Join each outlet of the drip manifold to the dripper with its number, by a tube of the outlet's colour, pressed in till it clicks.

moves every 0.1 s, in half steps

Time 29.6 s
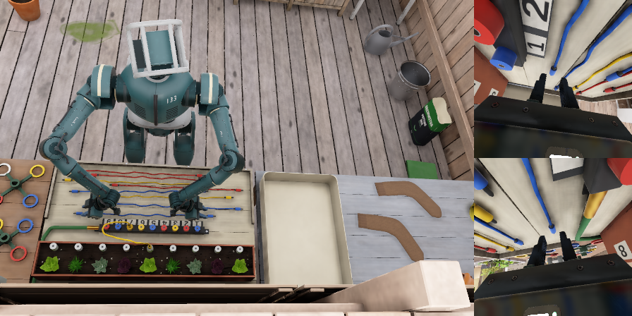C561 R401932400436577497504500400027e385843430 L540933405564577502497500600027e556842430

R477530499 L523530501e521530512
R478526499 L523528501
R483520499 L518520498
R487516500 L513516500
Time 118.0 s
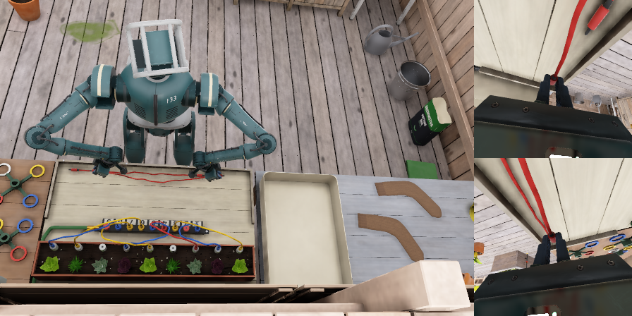C561 R409920445451587503491498400012e369840439 L553921451548587507481502598012e594847457

R531410473493524473500 L494428477492476526500e541448547
R532414468493526473500 L494434475492476526500e540452550
R535420465493528473500 L495438472490474527500
R536422463491528473500 L494442470490474527500
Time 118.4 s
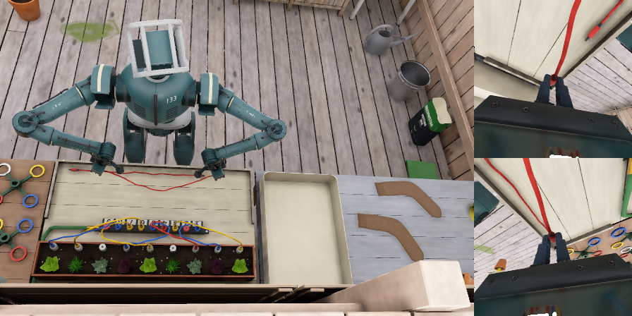C561 R416902438470595506471497404012e361830447 L552907445529595508463503593012e602837468

R537426460492528475500e484464520 L496444468490474527500
R538430456492526475500e492466513 L494448464489474525500
R542436450490528476500 L493452460487472523500
R547442446488528477500 L494456456486472522500
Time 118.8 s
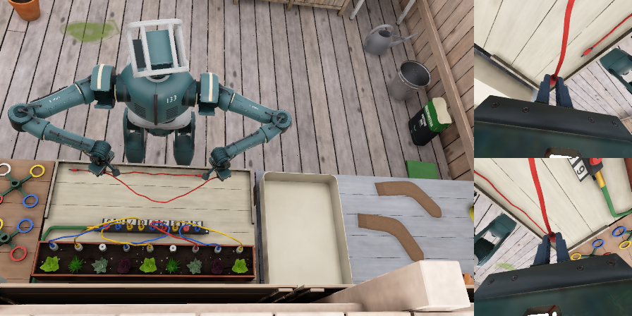C561 R424887428489599503452498412012e359823450 L551896437511599503445503583012e606833477

R552450440486528477500 L494462451486472522500
R554456434486528477500 L492466446486472522500
R559464425487530479500 L492472439484472520500
R564472420485530482500 L491478435483472518500
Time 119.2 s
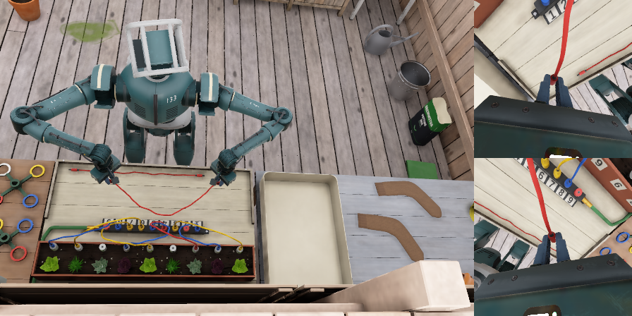C561 R435879416503600496436498423012e363821446 L549890427497600495430502572012e607832480

R571482415484528482500e545490459 L490484434482472516500
R575490416482526483500e552488459 L489488436482474515500
R580492416482522485500e557498456 L489492442482478515500
R583494421482520485500e561504456 L488494451484482514500
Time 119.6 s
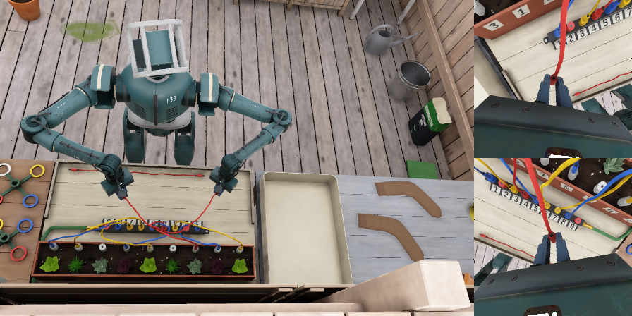C561 R453875396513597481421499438012e374819437 L547887412488597479417501555012e606832478

R589498426482516485500e566502459 L487496460483484512500
R590500430481512487500 L487498466481488513500
R593500431481508487500 L487500473481492513500
R594502435481506487500 L487500479482492510500
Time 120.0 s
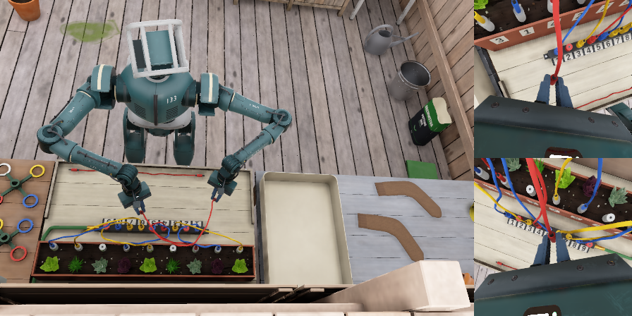C561 R470875383520593469416500445012e389820428 L545887406482593467413500549012e606833478

R597504438482506489500 L484502484482494510500
R598504440482504489500e583508477 L483504487482496510500
R599508442482502489500 L483508487482498510500
R597514442479502488500 L478512486480498509500
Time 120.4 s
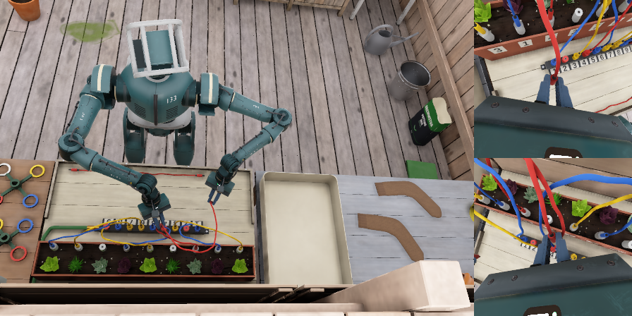C561 R493877369527586456414500448012e407823423 L540888402476585453411500546012e607834480

R595526445477502487500 L470520485478496510500
R588538447474502485500 L459528484477496512500
R564558459474500485500e552544497 L444544483475498513500
R538576475474500485500 L432558479475500513500e482536458
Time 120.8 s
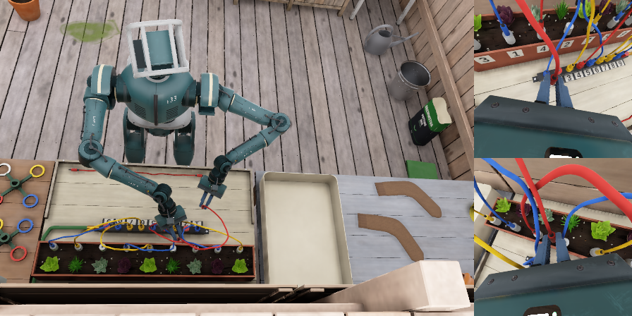C561 R509884360533575443414500450012e423831422 L533894399472575440410501543012e606839478

R504580488477500487500 L426562468477500512500
R482570497482500489500 L430562454482500510500
R466544501490500495500 L449562448489500506500
R466516501 L473558450
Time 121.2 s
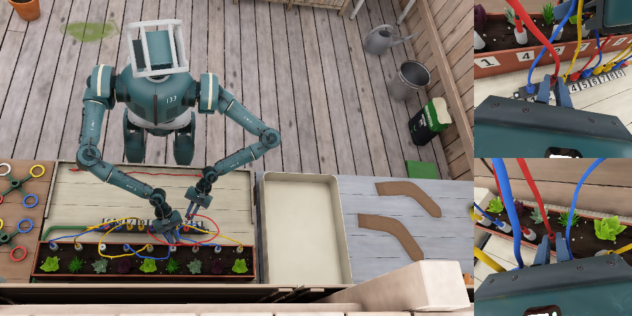C561 R506898358538564434413500450012e419841422 L518909390466564431410500544012e598850466

R477502499 L491552467
L499546485
L501534496
L502520499
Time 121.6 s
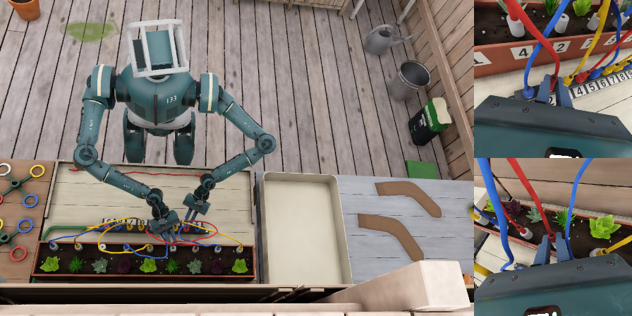C561 R504898358538565434413500450012e416841422 L517917387466564431410500544012e595856463

L502510499
L500506500
L500502500
hold
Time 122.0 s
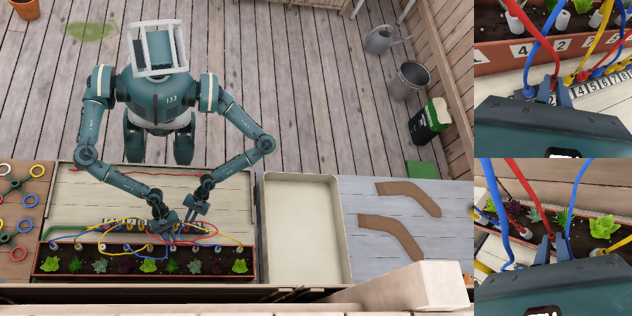C561 R504898358538565434413500450012e416841422 L517919387466564431410500544012e594857463

hold
hold
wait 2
R499506498497498499500 L500504500496500501500
R499512496495498497500 L502510499494500502500
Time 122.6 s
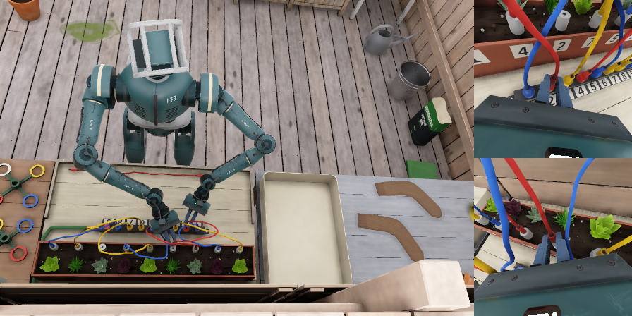C561 R504898358539564434414500450012e416841422 L517919387466564431410500544012e594857463

R498514494495500497500 L502512499494500502500
R500510494495500497500 L501508497496500501500
R501508496 L500508500498500501500
R499508498 L500508500498500501500
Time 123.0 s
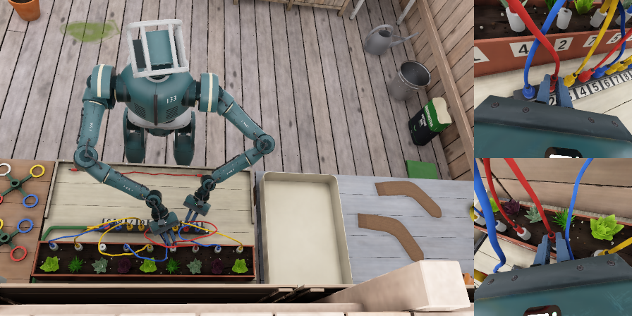C561 R504901357540561432414500449012e416844423 L517921386466561429410500544012e594860464

R500510500 L498510501
R500512500 L500512500
R500518500 L499516498
R500524500 L500522500
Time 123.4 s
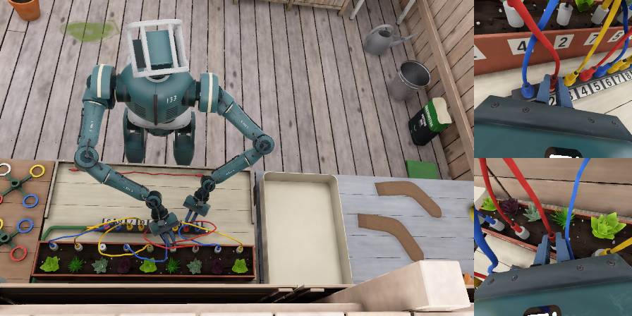C561 R504903357540561432414500449012e416846423 L517924386465561428410500544012e593861465

R500536500 L502534499e492512496
R500544500 L502544499
R500550500e511516503 L502548499
R499548503e509514503 L503546501
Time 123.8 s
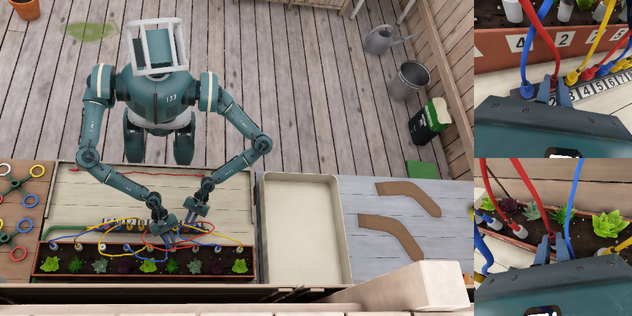C561 R504905357541558430414500449012e417849424 L517926386465558426410501544012e592864465

R498538501e506502500 L503536501
R498524501e504496499 L503522503
R498510501e503490497 L503508503
R498498501e501486497 L503498503
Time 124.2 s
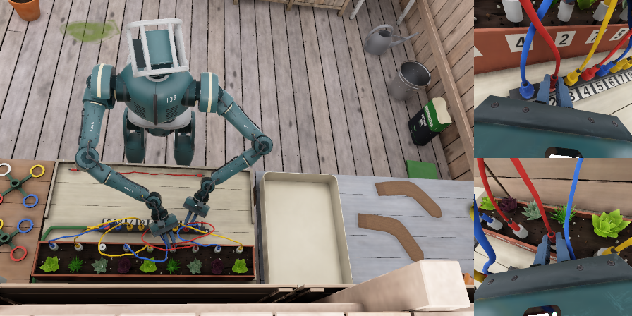C561 R504905357541560431414500449012e416848423 L517926386465559427410501544012e593863465

R498496501e503488497 L503494503
hold
R498496501500502500500
hold
